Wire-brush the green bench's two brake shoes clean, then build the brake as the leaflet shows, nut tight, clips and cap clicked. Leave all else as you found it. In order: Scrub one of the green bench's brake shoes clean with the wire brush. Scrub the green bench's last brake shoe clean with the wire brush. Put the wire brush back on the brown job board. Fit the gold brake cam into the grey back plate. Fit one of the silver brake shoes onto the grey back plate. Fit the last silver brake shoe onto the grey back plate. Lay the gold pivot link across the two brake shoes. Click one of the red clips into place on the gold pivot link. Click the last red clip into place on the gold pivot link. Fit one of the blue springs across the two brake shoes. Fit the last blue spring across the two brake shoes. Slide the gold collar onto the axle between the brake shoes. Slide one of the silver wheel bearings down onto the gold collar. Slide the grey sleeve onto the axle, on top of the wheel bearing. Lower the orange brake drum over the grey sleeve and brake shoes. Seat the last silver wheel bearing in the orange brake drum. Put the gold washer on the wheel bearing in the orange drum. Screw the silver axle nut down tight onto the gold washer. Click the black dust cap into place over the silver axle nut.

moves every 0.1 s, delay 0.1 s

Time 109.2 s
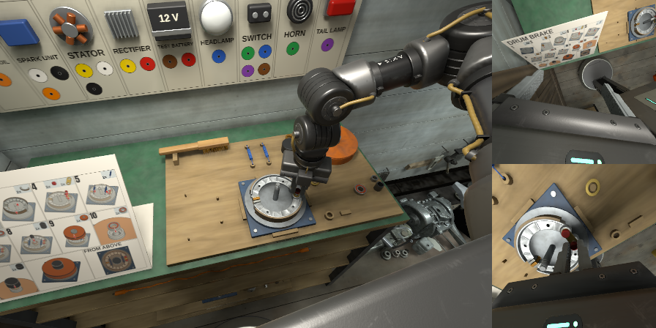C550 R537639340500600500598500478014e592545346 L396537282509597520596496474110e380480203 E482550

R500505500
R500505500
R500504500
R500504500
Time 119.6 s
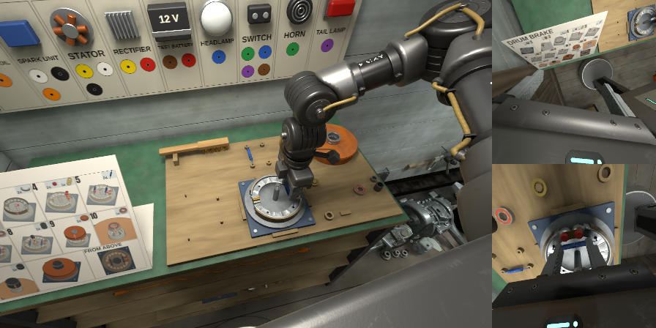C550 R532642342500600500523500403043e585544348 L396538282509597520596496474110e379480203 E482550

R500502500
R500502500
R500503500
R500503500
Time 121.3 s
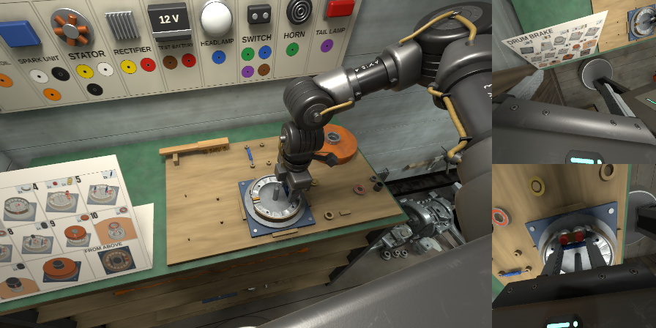C550 R532645342500600500523500403043e584546349 L396538282509597521596496474110e379480204 E482550

R500500500500500500507
hold
hold
hold
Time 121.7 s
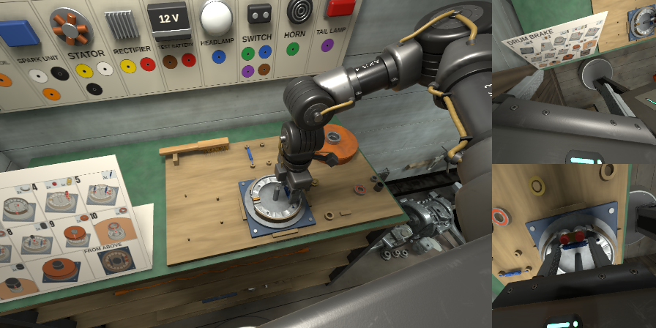C550 R532644342501600500523500403050e584546348 L396538282509597520596496474110e379480203 E482550

hold
hold
R501488500
R500475500
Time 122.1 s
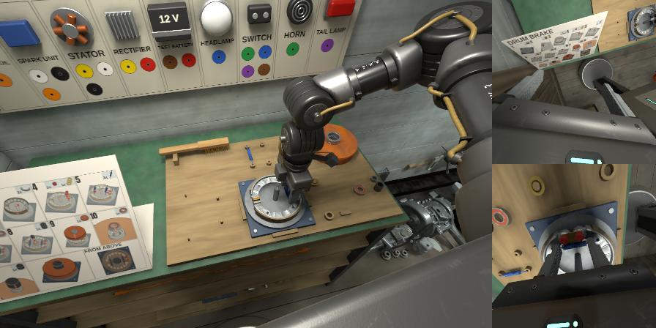C550 R532644342501600500523500403050e584546348 L396538282509597520596496474110e379480203 E482550

R498464502
R496461506
R489470517
R483484528500500500506
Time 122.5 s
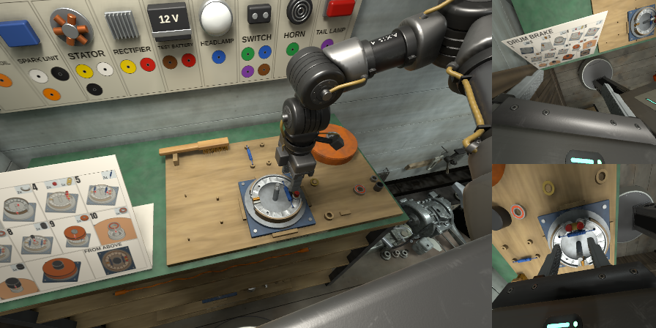C550 R530629344500600500523500403050e586537347 L396538282509597520596496474110e379480203 E482550

R477495538
R474502543
R472505545e465504506
R472506544500500500500e462504505
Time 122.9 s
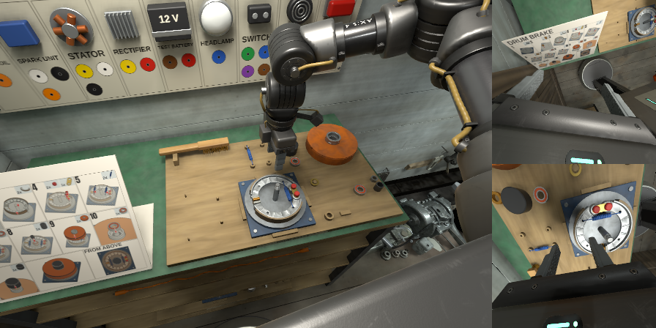C550 R520628360500600500523500403056e577535348 L396538282509597520596496474110e379480203 E482550

R472505544e461504503
R473506543
R477513538
R482521529
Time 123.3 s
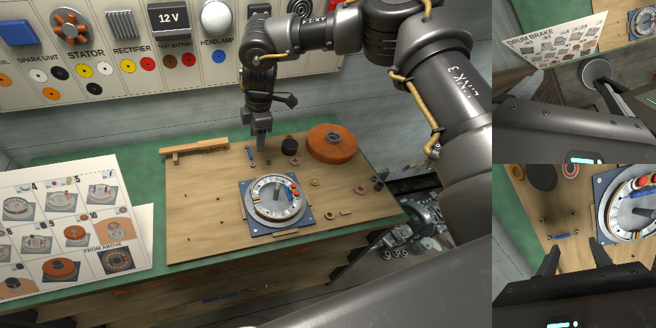C550 R509629379500600499523499403056e560537350 L396537282509597520596496474110e380480203 E482550

R490526517
R497526506
R501519501
R501510500
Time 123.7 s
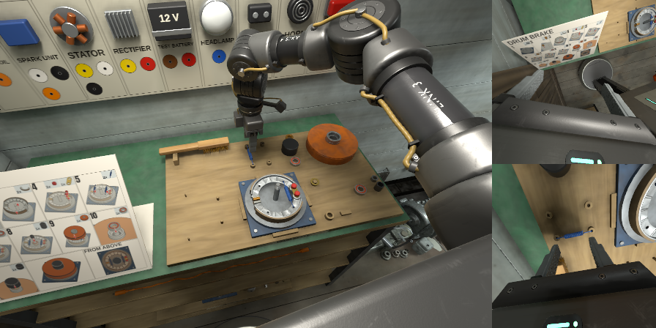C550 R505640384500600499523499403056e550545350 L396538282509597520596496474110e380480203 E482550

R500504500
hold
hold
hold
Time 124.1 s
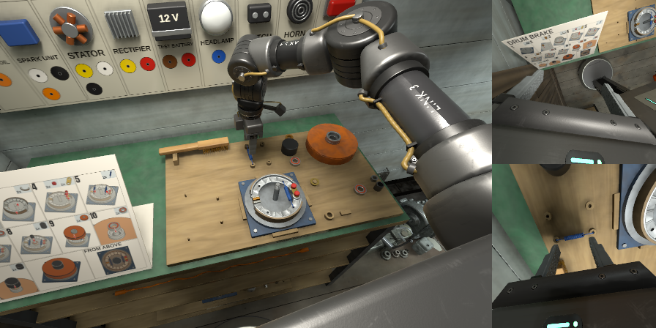C550 R505641385500600500523500403056e550547350 L396538282509597520596496474110e380480203 E482550

hold
R501505500
R500510500
R500516499
R500519499500501500500
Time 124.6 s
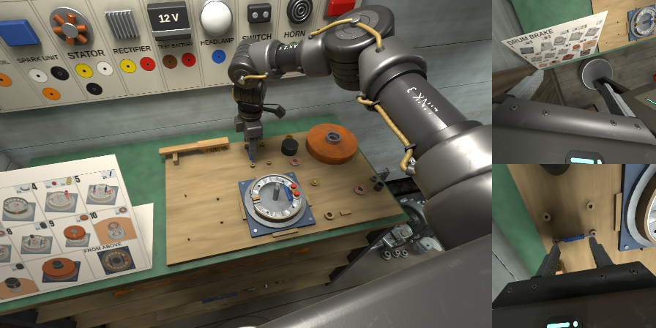C550 R505644385500600500523500403056e549548350 L396538282509597520596496474110e380480203 E482550

R501516500
R501510500
R500505500
R500503500
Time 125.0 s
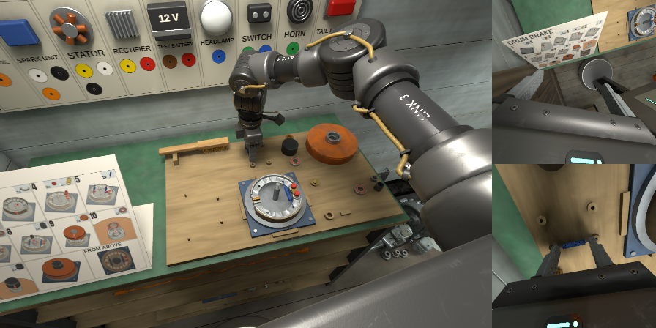C550 R505650384500600500522500402056e549553350 L396538282509597520596496474110e380480203 E482550

hold
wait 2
R500500500500500500460
R500500500500500500460
R500500500500500500460
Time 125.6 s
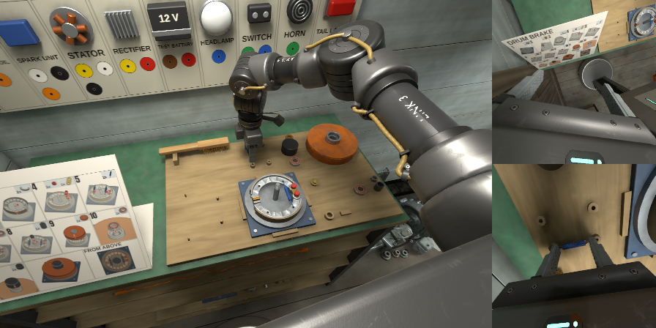C550 R505651384500600500522500402056e548553350 L396538282509597520596496474110e380480203 E482550

R500500500500500500460
R500500500500500500490
R500500500500500500490
R500500500500500500490
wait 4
R500496500
R501490499
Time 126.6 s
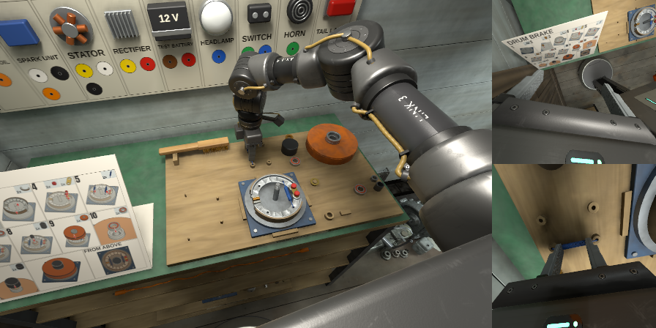C550 R505651385500600500522500402043e548554350 L396538282509597520596496474110e380480203 E482550

R501474497
R501461492e511471500
R503462480e520470500
R507470468e527476500
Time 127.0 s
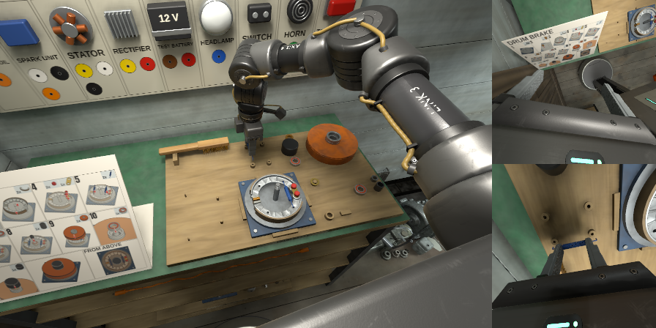C550 R505641383500600500522500402043e551547350 L396538282509597520596496474110e380480203 E482550

R509478459e527481499
R509480455e525483498
R509481452e522484497
R509481452e518481496
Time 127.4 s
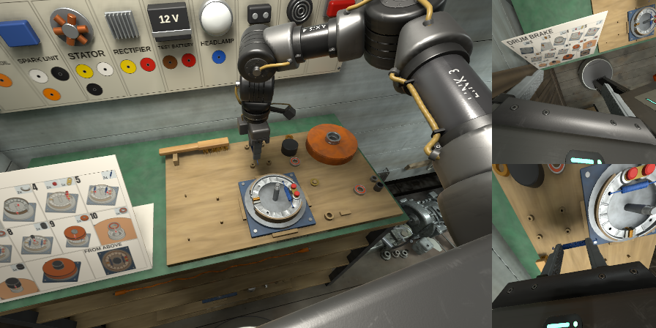C550 R509630367500600501522501402043e562538350 L396538282509597520596496474110e379480203 E482550

R509481450499500500500e513475494
R509483453e508478494
R508494460
R506507469
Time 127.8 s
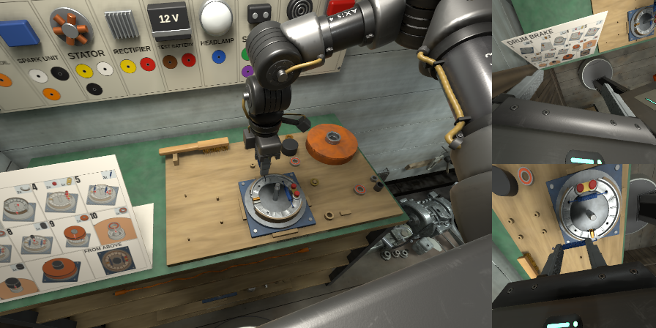C550 R513622347500600501522501402043e569528348 L396538282509597520596496474110e379480203 E482550

R504526481
R501539493
R500539498
R500531499
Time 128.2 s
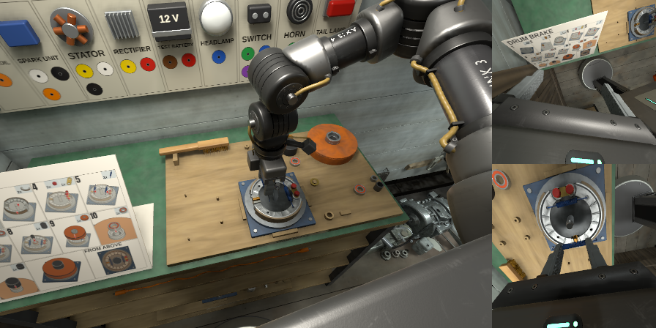C550 R514631338500600500522500402043e568535349 L396538282509597520596496474110e379480203 E482550

R500518500
R500509500
R500503500
hold
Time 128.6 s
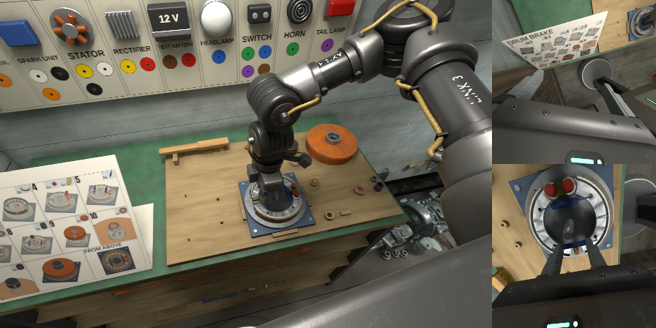C550 R514640338500600500522500402043e566543351 L396538282509597520596496474110e379480203 E482550

R500500500
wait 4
R500500500
R499502499
R499503499500499500500
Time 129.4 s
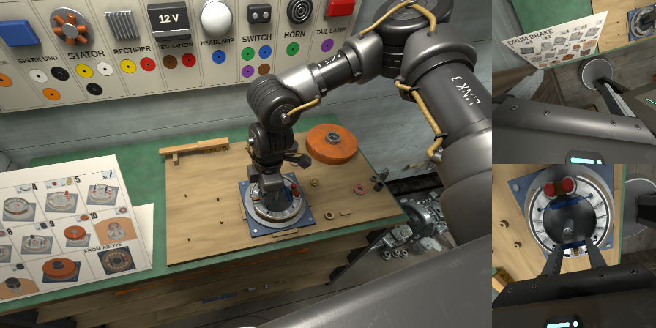C550 R514641338500600500522500402043e566543351 L396538282509597520596496474110e379480203 E482550

R500503500
R500502500
R500502500
R500503500
